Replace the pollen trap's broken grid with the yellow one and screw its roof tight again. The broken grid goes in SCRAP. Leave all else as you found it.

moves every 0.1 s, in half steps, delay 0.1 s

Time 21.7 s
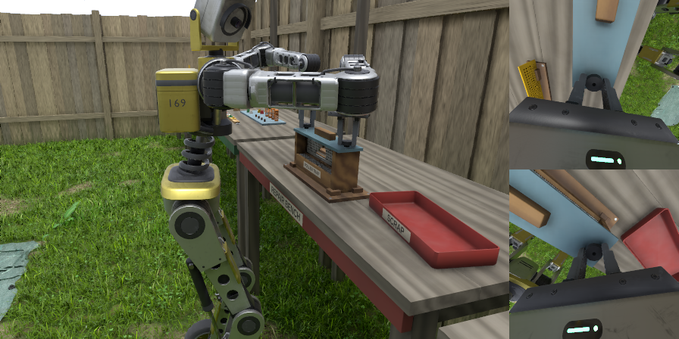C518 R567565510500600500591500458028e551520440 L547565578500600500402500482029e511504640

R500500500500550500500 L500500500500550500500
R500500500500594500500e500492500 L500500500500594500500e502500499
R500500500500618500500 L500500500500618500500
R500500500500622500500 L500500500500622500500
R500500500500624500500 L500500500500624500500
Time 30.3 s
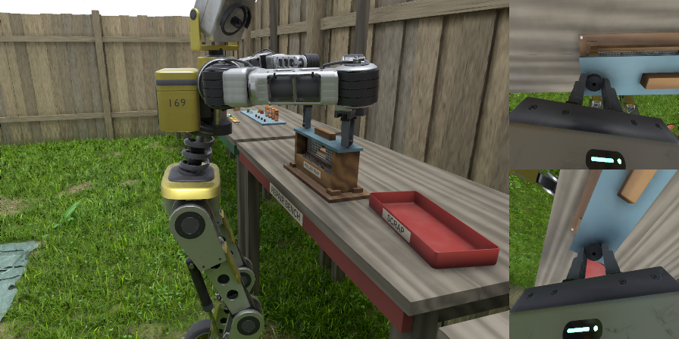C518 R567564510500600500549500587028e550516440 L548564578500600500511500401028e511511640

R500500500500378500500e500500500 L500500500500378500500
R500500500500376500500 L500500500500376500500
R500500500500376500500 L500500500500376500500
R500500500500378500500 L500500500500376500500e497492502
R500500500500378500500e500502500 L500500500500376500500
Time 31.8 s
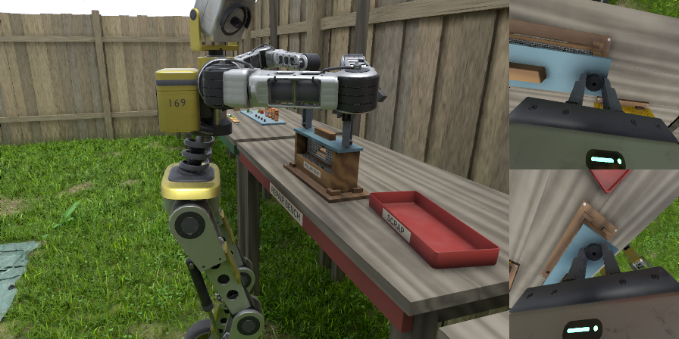C518 R566564510500600500481500402028e551519440 L548564578500600500459500591028e511506640

R500500500500378500500 L500500500502376499500
R500500500500378500500 L500500500502378499500
R500500500500376500500 L500500500500378500500e497488500
R500500500500384500500 L500500500500384500500
R500500500500426500500 L500500500500426500500
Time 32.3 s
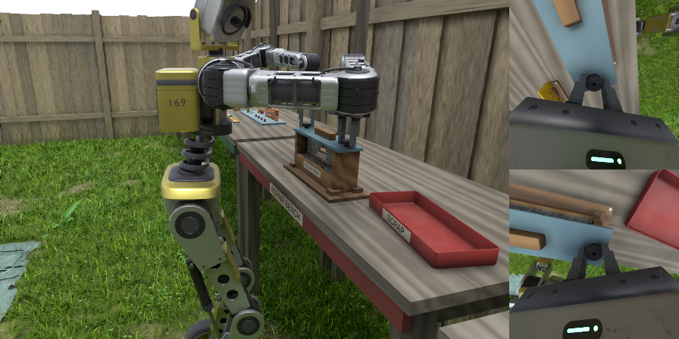C518 R567564510500600500573500431028e551520440 L548564578500600500401500514028e511504640

R500500500500472500500 L500500500500472500500
hold
hold
R500500500500550500512e500494497 L500500500500550500512
R500500500500600500500 L500500500500600500500
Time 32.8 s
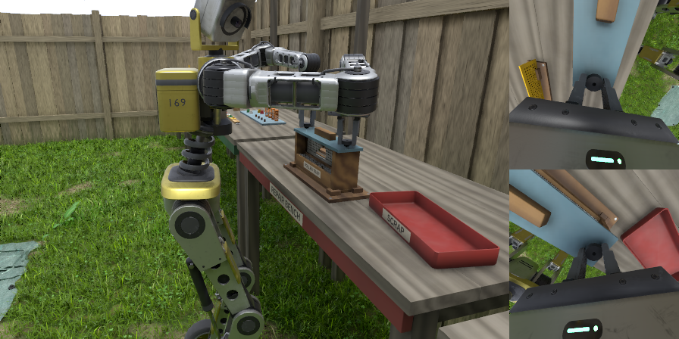C518 R567564510500600500591500458028e551520440 L548564578500600500402500481028e511503640

R500500500500622500500 L500500500500622500500
R500500500500622500500e500494500 L500500500500622500500e502502499
R500500500500622500500 L500500500500622500500
R500500500500624500500 L500500500500624500500
R500500500500624500500 L500502500500624500500
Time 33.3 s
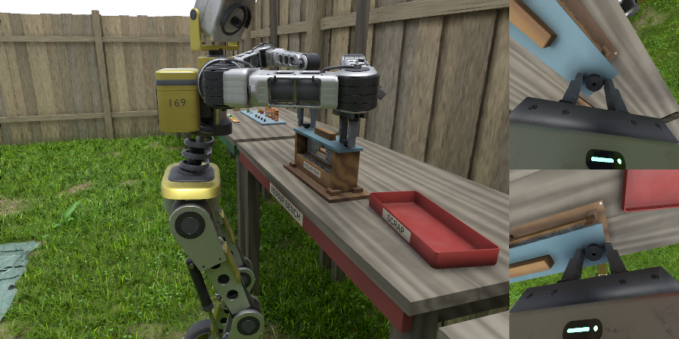C518 R567564510500600500513500401040e550519440 L548564578500600500432500574040e511505640

R501500502500624500500e502496499 L500500500500622500500
R500500500500622500500 L500500500500622500500
R500500500500622500500 L500500500500624500500
R500500500500624500500e500494500 L500502500500624500500e498504501
R500500500500624500500 L500500500500622500500
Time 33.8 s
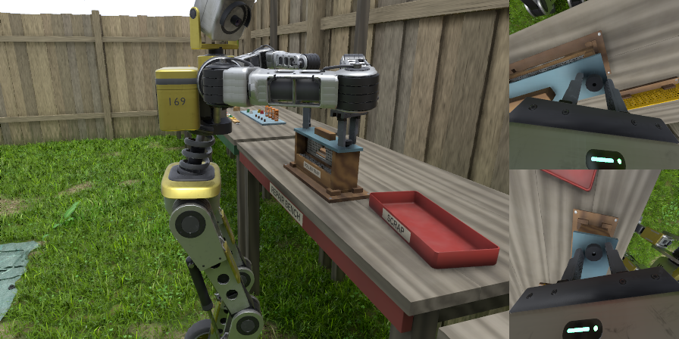C518 R567564510500600500416500446040e550519440 L547564578500600500537500593040e511508640

R500500500500622500500 L500498500500622500500
R500500500500622500500 L500498500500624500500
R500500500498624501500e501494502 L501500502500624500500e500504500
R500500500498624501500 L500502500500624500500
R500500500500622500500 L500500500500622500500
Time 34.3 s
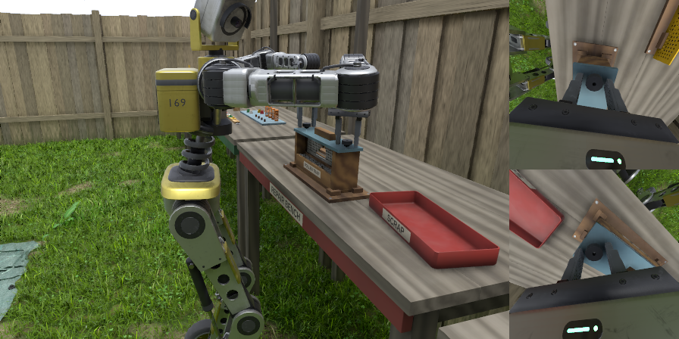C518 R567564510500600499421500562040e551517440 L548564578500600500600500496040e511509640

R500500500502622499500 L500500500500622500500e500504500
R500500500500624500500e499490498 L500500500500622500500
R500498500500624500500 L500500500501624502500
R500498500500624500500 L500500500501624502500
R500500500500614500500 L500500500500616500500e500502500
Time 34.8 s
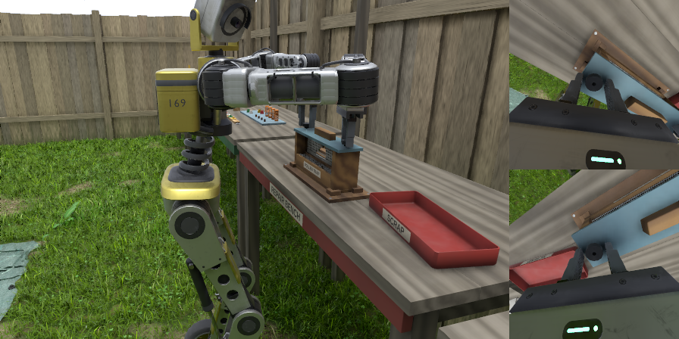C518 R567564510500600500510500599040e550516440 L547564578500600500550500413040e511510640

R500502500500572500500 L500500500500574500500
R500500500500528500460 L500500500500528500460
R500500500 L500500500
hold
hold
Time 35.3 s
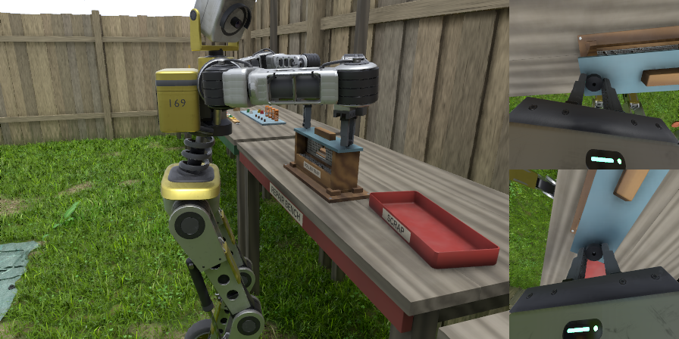C518 R567564510500600500561500579028e550516440 L548564578500600500496500400029e511511640

R500500500500492500500 L500500500500490500500
R500500500500450500500 L500500500500450500500
R500500500500404500500 L500500500500406500500
R500500500500382500500e500500500 L500500500500382500500
R500500500500378500500 L500500500500376500500
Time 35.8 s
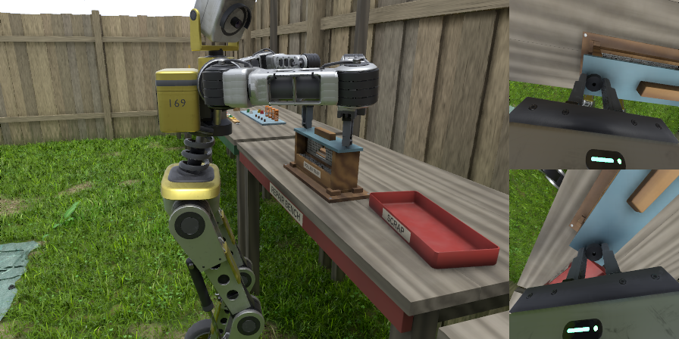C518 R567564510500600500519500598028e550516440 L548564578500600500541500409029e512511640

R500500500500376500500 L500500500500376500500e497490502
R500500500500376500500 L500500500500378500500
R500500500500376500500 L500500500500378500500
R500500500500378500500 L500500500500376500500
R500500500500378500500e500498500 L500500500500376500500e499490498
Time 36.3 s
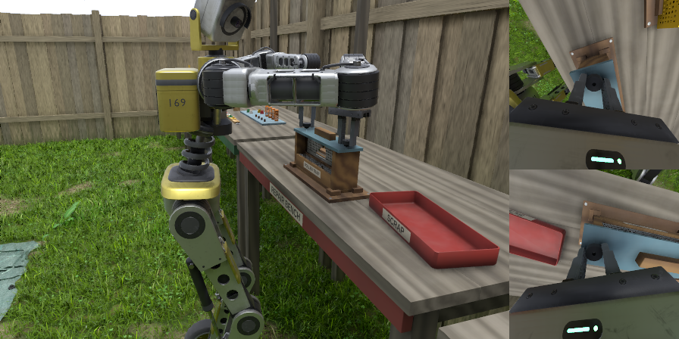C518 R567564510500600500420500560028e550518440 L548564578500600500600500497029e511509640

R500500500500376500500 L500500500500376500500
R500500500500376500500 L500500500500376500500
R500500500500376500500 L500500500500376500500
R500500500500376500500e500500500 L500500500500378500500e499490498
R500500500500378500500 L500500500500378500500
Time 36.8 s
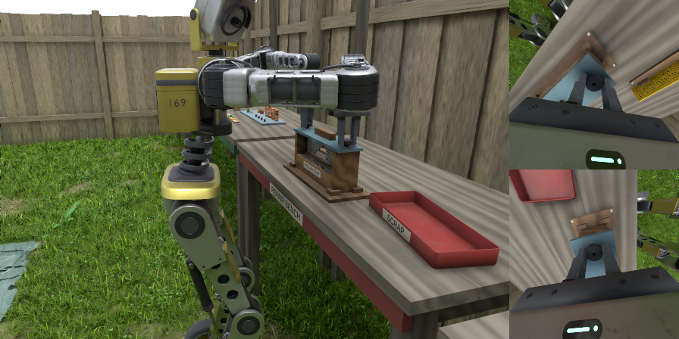C518 R567564510500600500407500464028e550518440 L548564578500600500555500583029e511508640

R500500500500378500500 L500500500500376500500
R500500500500376500500 L500500500500376500500
R500500500500376500500e500498500 L500500500500376500500e499488498
R500500500500376500500 L500500500500378500500
R500500500500376500500 L500500500500378500500
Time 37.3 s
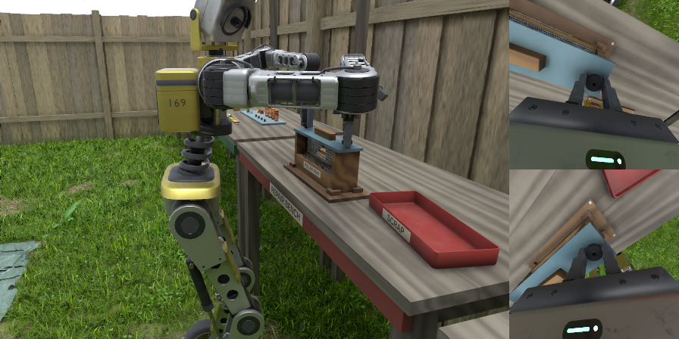C518 R567564510500600500503500400028e550519440 L548564578500600500440500580029e511505640

R500500500500378500500 L500500500500376500500
R500500500500378500500 L500500500500376500500e499490498
R500500500500384500500 L500500500500384500500
R500500500500426500500 L500500500500426500500
R500500500500472500500 L500500500500472500500
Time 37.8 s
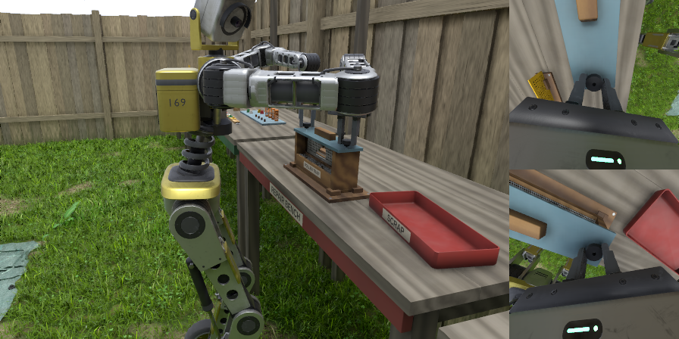C518 R567564510500600500585500447028e551520440 L548564578500600500400500493029e510504640

hold
hold
R500500500500550500512e502492499 L500500500500550500511
R500500500500600500500 L500500500500600500500
R500500500500622500500 L500500500500622500500
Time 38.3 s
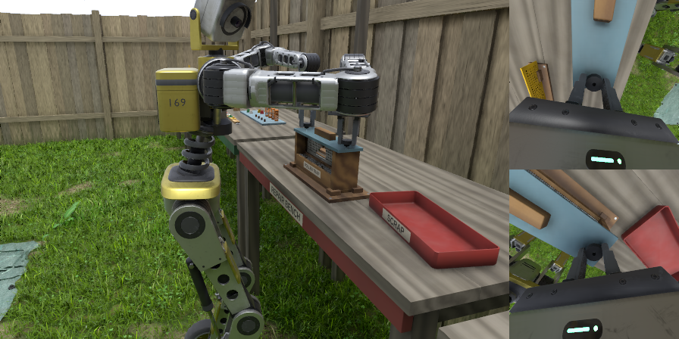C518 R567564510500600500579500438040e550519440 L547564578500600500400500505040e511504640

R500500500500614500500 L500500500500614500500e500502500
R500500500500572500500 L500500500500574500500
R500500500500528500460 L500498500500528500460
L500500500
R500500500
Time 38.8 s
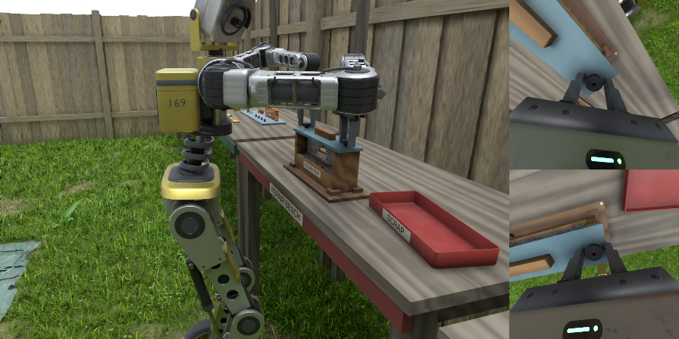C518 R567564510500600500524500403040e550519440 L547564578500600500424500565034e511505640

hold
R500500500500492500500 L500500500500492500500
R500500500500450500500 L500500500500450500500
R500500500500404500500e500496500 L500500500500404500500
R500500500500382500500 L500500500500382500500
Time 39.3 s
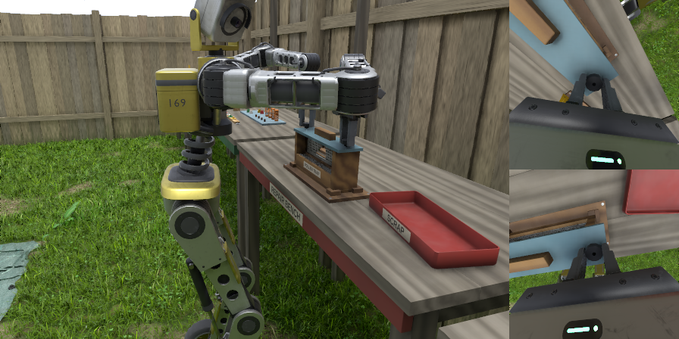C518 R567564510500600500538500407028e550520440 L547564578500600500416500554028e511505640

R500498500500386500500 L500500500500386500500
R500496500500428500500 L500496500500428500500
R500492500500472500500 L500492500500472500500
hold
hold
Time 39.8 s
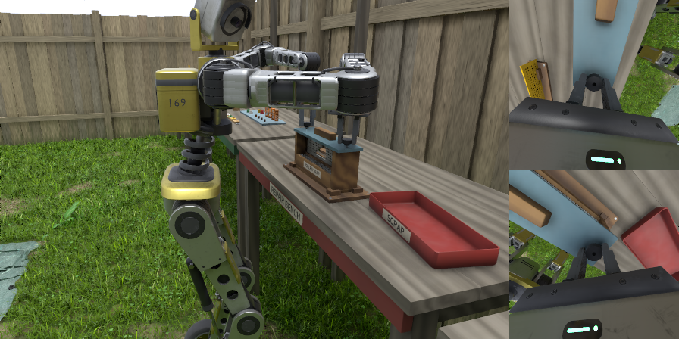C518 R567563510500600500591500458028e551519440 L547563578500600500402500481028e510504640

hold
hold
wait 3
R499480498500508500500 L498480501500508500500
R500462490500520500500 L496464508500522500500
R502472454500544500500 L479472537500548500500
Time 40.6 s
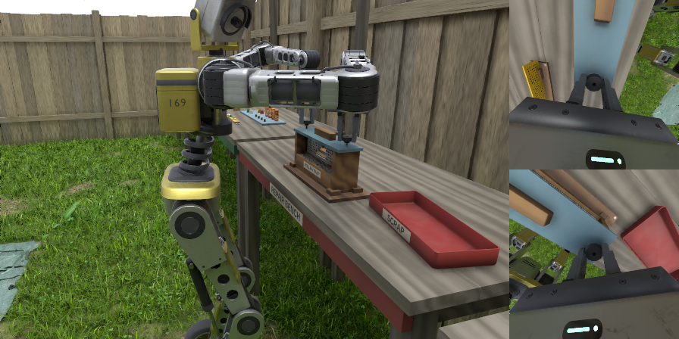C518 R567559509500600500588500452028e550517440 L547559579500600500401500488028e509502640

R502498416498566501500e464494428 L460494568500572500500e426520545
R501520391500572500500 L444518591500580500500e396536554
R500538382500568500500 L437538601501576502500e379546551
R501564387498572501500 L442562598501582502500
R501582401498578501500 L450582585502592499500
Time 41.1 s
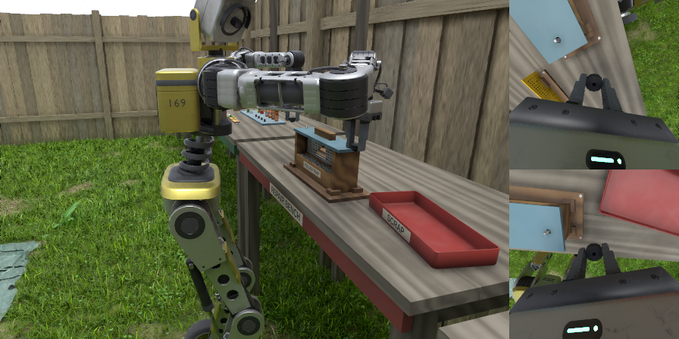C518 R567566483500600500543501410028e536520418 L534565601500600499416500554028e483513652

R502602430500582500500 L462604564502596499500
R500616456500578500500 L474616543502592499500
R501620477497558500500 L488620521501570502500
R501612492499536498500 L497612507500542500500
R500586500500516500500 L501588502500520500500
